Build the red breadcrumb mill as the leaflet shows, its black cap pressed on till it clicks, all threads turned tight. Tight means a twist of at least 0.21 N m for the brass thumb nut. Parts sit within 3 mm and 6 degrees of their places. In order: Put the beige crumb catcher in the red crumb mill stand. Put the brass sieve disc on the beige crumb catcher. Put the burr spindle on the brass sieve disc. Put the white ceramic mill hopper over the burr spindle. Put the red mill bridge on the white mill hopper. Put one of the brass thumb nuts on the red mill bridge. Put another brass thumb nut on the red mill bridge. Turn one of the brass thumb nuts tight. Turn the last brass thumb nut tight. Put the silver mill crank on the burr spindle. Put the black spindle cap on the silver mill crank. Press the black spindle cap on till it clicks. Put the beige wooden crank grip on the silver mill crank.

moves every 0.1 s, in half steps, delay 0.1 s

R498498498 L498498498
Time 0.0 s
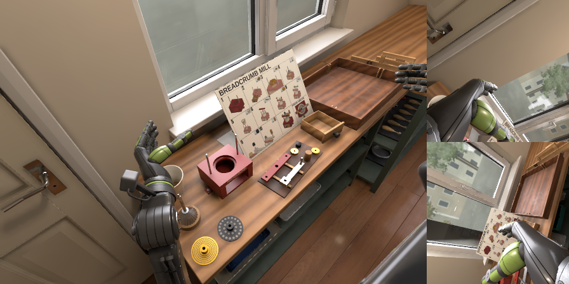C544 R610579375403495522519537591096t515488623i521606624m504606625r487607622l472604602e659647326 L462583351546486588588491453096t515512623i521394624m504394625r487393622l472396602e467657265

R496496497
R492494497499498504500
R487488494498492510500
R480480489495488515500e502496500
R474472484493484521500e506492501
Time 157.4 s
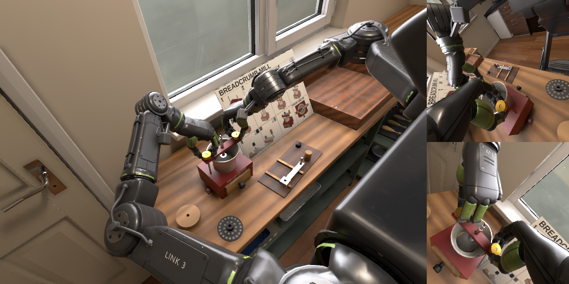C544 R502626390499600500423499563018t518530624i525564625m505562625r490543556l478542551e593571404 L477627372500600502402501480018t516470624i525434626m505440625r489457556l478458551e451597298

R500496500500528500500 Lt491477491
R500496500500528500500
R502496502502522500500
R504496503502512500500
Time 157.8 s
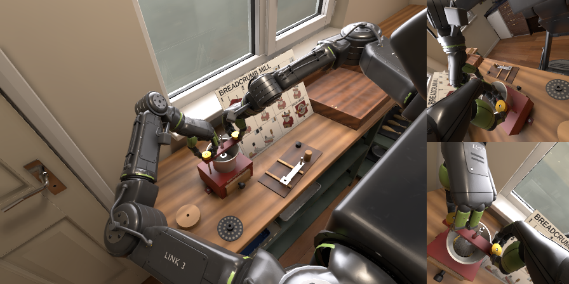C544 R501626390499600500436499577019t513530623i524563625m505563625r490543556l478542551e588571404 L477627372500600502402501480018t516470624i525434626m505439625r489457556l478458551e451597298

hold
hold
hold
R500496500500500500500t505515496i499492498m500495498
R500496500500498500500t499500500i500499500m500501500e502496500
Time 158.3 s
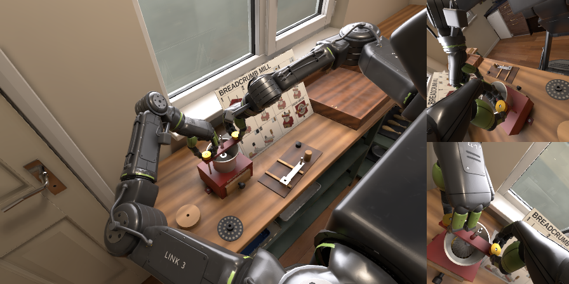C544 R501626390499600501438499579019t514529624i523564625m505562624r490543556l478542551e587571403 L477627372500600502402501480018t516470624i525434626m505439625r489457556l478458551e451597298

Rt500498500i500502500m500503500e502496500
R500498498500494500500t500497499i500504500m500505500
R501500496500464498500t500496499i500507500m500507500r500499502l500499501
R503500496498434498500t501496500i500505500r501497503l501497503
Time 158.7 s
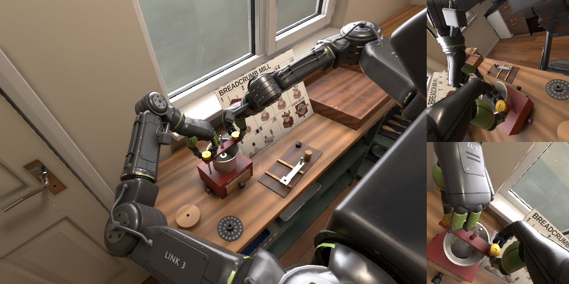C544 R501626391499600501436499577025t514525624i523566625m505565624r490543556l478542551e588570404 L477627372500600502402501480018t516470624i525434626m505439625r489457556l478458551e451597298

R503498496498420500500t501498501m501503501r500498506l500499504e557508509
R502498498500418502500m501502501r500499504l501499503
R500498498500420502500l500501504
R501498496500424500500t500504500i501498501m500496500r500500505l501499505 Lt504486495i497517494m501506497
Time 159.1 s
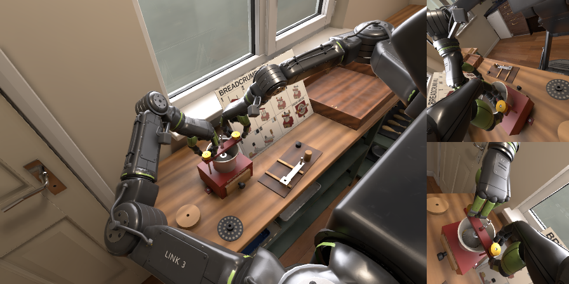C544 R502626391500600500405499532033t515522624i523571625m506570625r490540561l478540555e598572405 L477627372500600502402501480012t506465622i525434626m506441625r489457556l478458551e451597298

R499498496500450500500t500511500i501490501m500493500 Lt514490498i497511497m500505497
Rm500495500 Lt514495500
R499498494t500504500i500499500m500495500 Lt513496500i497509498m499503498
R501498494500502500500t501503499i499495498m500498499 Lt512497500i498509497m500501499
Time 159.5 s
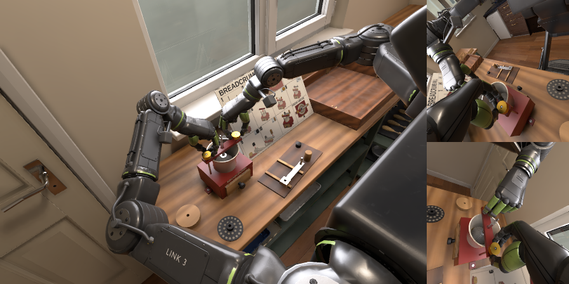C544 R501626391499600500400499496022t515528625i525566627m506565625r490540566l479539560e600574405 L477627373500600502402501481003t503457619i524435626m506444623r489457556l478458551e451597298

Rt502515495i498489496m500493497r500500498l500501498 Lt512497501i499510498m500503500
R501498494502504500500t503525491i497483495m499489495r500500497l501500497 Lt512498501m500502500
Rt504530488i497481494m499487494l501500497 Lt512499501i499509498
R501496494500502500500t503526490i498482495m499490496r500500497l501501497 Lt511501502i499507498m501500500
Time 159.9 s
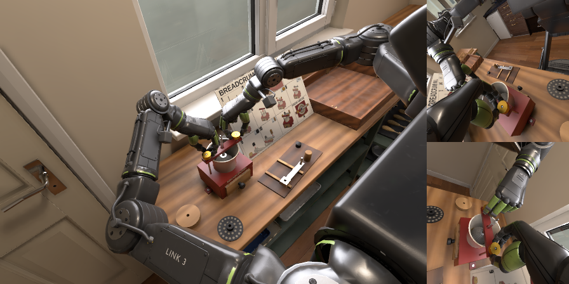C544 R502626391499600500400499498019t515530624i524566626m506562625r490540564l479539558e600574406 L477627373500600502402501481003t504458620i524435626m506444624r489457556l478458551e451597298

Rr500500497l501500497 Lt511503502i499506498m500499500
Ri497482494l500500498 Lt511505503i499505499m500498501r500500501l501500501
Rt504527489i496481493m500490495r500501497l500500498 Lt511505503r500501503l501501502
Rt504525490i497482494m500491496l500500498 Lt511506503i500504499m500498501r500501504l501501503
